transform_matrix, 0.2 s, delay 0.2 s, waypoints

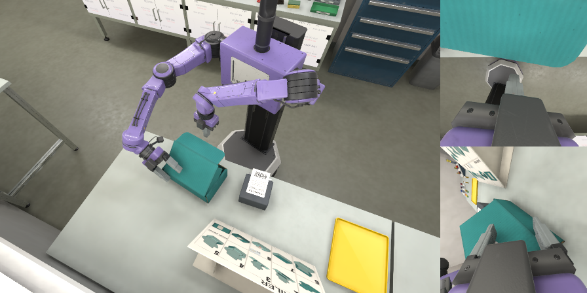R 642 -2 109, -9 80 -59, 55 -45 -70, 80. L 414 -9 141, 8 1 -100, 10 -99 0, 0. Base. Camera 792 407 958, -38 -34 -86, -64 77 -2
right matrix: 0.833 0.546 -0.090 0.642 0.385 -0.453 0.804 -0.002 0.398 -0.704 -0.587 0.109; gripper: 0.080
left matrix: 0.991 0.103 0.084 0.414 0.102 -0.995 0.009 -0.009 0.084 -0.001 -0.996 0.141; gripper: 0.000
base: 0.000 0.000 0.000

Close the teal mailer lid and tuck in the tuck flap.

right matrix: 0.754 0.651 -0.090 0.631 0.441 -0.400 0.804 -0.002 0.487 -0.646 -0.588 0.106
left matrix: 0.992 0.091 0.088 0.414 0.091 -0.996 0.008 -0.009 0.088 0.000 -0.996 0.141
